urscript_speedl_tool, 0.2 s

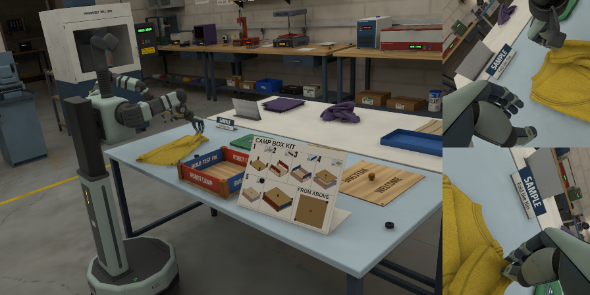R -210 745 2365, 17 97 -17, 69 0 72, 0, tips 12 30 105, 17 43 106, 2 42 106, -10 38 102. L -406 677 2453, 3 99 -10, -92 -1 -38, 31, tips 13 -17 105, 18 -61 106, 3 -61 105, -11 -62 102. Base. Camera 1613, -3 34 94, 99 10 0

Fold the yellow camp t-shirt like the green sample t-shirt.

speedl(in_tool([-0.058, -0.001, -0.003, 0.02, 0.30, -0.10]), a=5) # right
rq_move(255) # right
set_thumb([0.000, 0.000, 0.000]) # right
set_index([0.000, 0.000, 0.000]) # right
set_middle([0.000, 0.000, 0.000]) # right
set_ring([0.000, 0.000, 0.000]) # right
speedl(in_tool([0.029, -0.115, 0.060, -0.04, 0.00, 0.19]), a=5) # left
rq_move(155) # left
set_thumb([0.000, 0.000, 0.000]) # left
set_index([0.000, 0.000, 0.000]) # left
set_middle([0.000, 0.000, 0.000]) # left
set_ring([0.000, 0.000, 0.000]) # left
set_base([0.000, 0.000, 0.00])
